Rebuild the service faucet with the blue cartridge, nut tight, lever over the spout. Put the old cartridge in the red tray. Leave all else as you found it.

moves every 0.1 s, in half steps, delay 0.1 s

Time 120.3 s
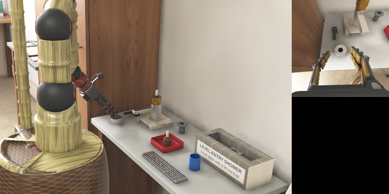C522 R462688684557575533550500413076e425544611

hold
hold
R504502499500500500495
R509512502
R517528507
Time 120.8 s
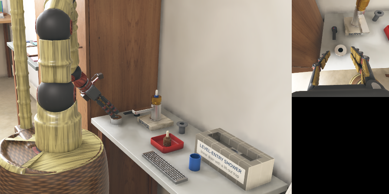C522 R463689684557575532550500413076e425545611

R522536512
R524538510
R521530508502500501500
R514520504
R509510502502500499475
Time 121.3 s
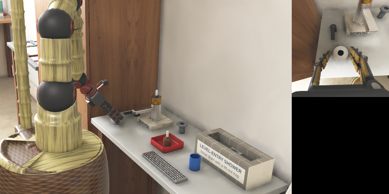C522 R469698688557576532550500413071e428553618

hold
hold
hold
hold
hold
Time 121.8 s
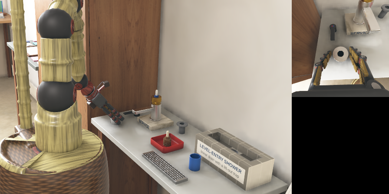C522 R469699688557575533550500413060e429553618

hold
hold
hold
hold
hold
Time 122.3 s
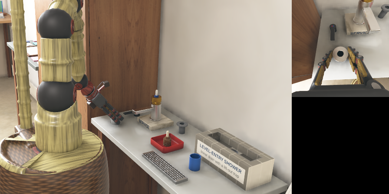C522 R469699688557575533550500413055e429553618

hold
R499488496
R499478498
R506462498
R513448496
R527430494
R539418492
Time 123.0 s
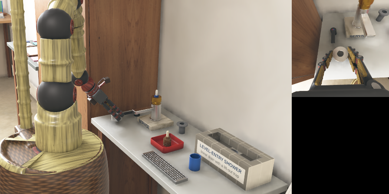C522 R470693688557575533550500413055e429549615

R555412490
R564412489
R570412489
R570412489
R574414490
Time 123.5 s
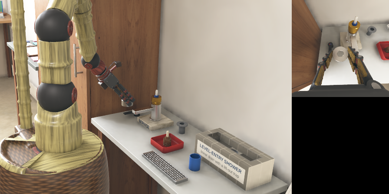C522 R486669686557575533550500413055e436532599

R577420491
R583430498
R587444505
R585462510
R574478511
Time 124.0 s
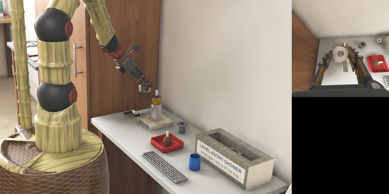C522 R507653686557576533550500413055e442526594

R552494505
R532502503
R512506498
R503506497
hold
